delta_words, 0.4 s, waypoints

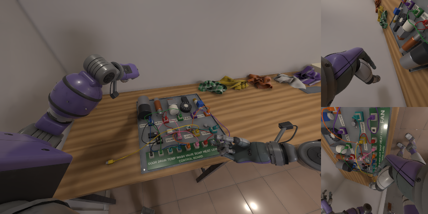R 202 364 186, -93 -7 36, -5 100 5, 13, tips 15 27 125, 15 67 126, 6 43 74, -10 40 66. L -161 293 484, -36 68 64, -83 7 -55, 13, tips 15 -27 125, 15 -67 125, 7 -43 74, -10 -40 66. Base. Head 18 46. Camera 1414, 0 72 70, 100 0 0

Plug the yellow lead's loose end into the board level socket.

R left 10 up 18 away 36 open 1t500499500i500500500m500501499r500500500 L right 0 open 1t500500500i500500500m500500500r500500499 B500500500 E499500
